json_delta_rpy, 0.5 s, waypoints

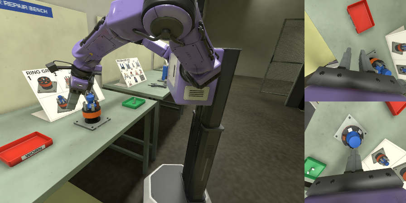R 559 -2 200, 13 5 -99, 90 41 14, 0. L 551 229 201, 41 -1 -91, 42 -88 20, 26. Base. Camera 266 741 432, -5 -92 -38, -100 3 6

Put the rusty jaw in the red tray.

{"right": {"position": {"x": 0.1, "y": 16.6, "z": -12.2}, "rotation": {"roll": -2.0, "pitch": 5.4, "yaw": -0.1}, "grip": 0.48}, "left": {"position": {"x": 0.7, "y": -1.1, "z": 0.1}, "rotation": {"roll": 0.1, "pitch": -0.1, "yaw": 0.6}}, "base": {"forward": 0.0, "left": 0.0, "turn_left": -0.1}}
